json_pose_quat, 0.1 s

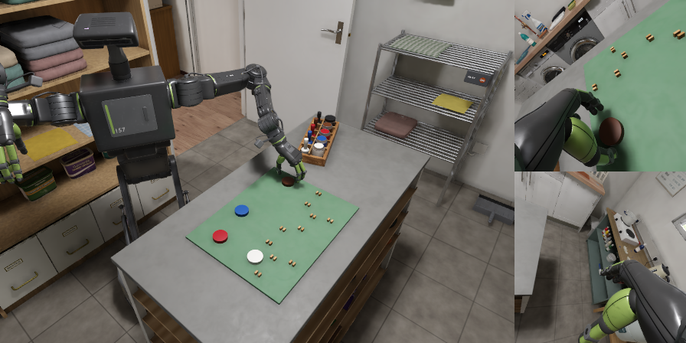R 410 -271 381, 0 0 -100, 100 0 0, 96, tips 15 -12 123, 21 106 124, 4 106 125, -13 107 122, -28 104 102. L 309 528 47, 0 1 -100, -78 -63 0, 67, tips 15 -6 124, 23 -88 125, 6 -88 126, -10 -40 66, -21 -39 59. Base. Camera 1272 53 908, -74 26 -62, 34 94 0
{"right": {"position": [0.410, -0.271, 0.381], "rotation": [0.001, -0.707, -0.707, 0.001], "gripper": 0.096, "thumb": [0.015, -0.012, 0.123], "index": [0.021, 0.106, 0.124], "middle": [0.004, 0.106, 0.125], "ring": [-0.013, 0.107, 0.122], "little": [-0.028, 0.104, 0.102]}, "left": {"position": [0.309, 0.528, 0.047], "rotation": [0.003, -0.903, 0.430, 0.001], "gripper": 0.067, "thumb": [0.015, -0.006, 0.124], "index": [0.023, -0.088, 0.125], "middle": [0.006, -0.088, 0.126], "ring": [-0.010, -0.040, 0.066], "little": [-0.021, -0.039, 0.059]}, "base": [0.000, 0.000, 0.000]}

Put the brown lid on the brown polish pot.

{"left": {"position": [0.308, 0.527, 0.028], "rotation": [0.002, -0.903, 0.430, 0.002], "gripper": 0.056, "thumb": [0.015, -0.012, 0.124], "index": [0.023, -0.083, 0.125], "middle": [0.006, -0.083, 0.125], "little": [-0.022, -0.039, 0.059]}}
